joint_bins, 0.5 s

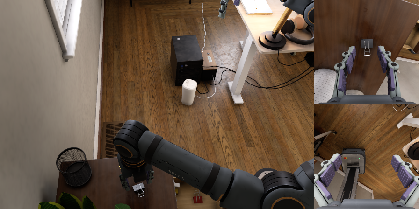R joints 55 0 59 0 -114 0, 641 -216 1015, 0 0 -100, 0 -100 0, 106. L joints 21 44 72 41 -97 -44, 489 511 886, 0 -1 -100, -51 -86 0, 50. Torso joints 769. Camera 251 721 1614, 40 -49 -78, -77 -63 0

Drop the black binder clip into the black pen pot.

128 128 128 128 128 128 255 128 124 122 125 133 127 121 128
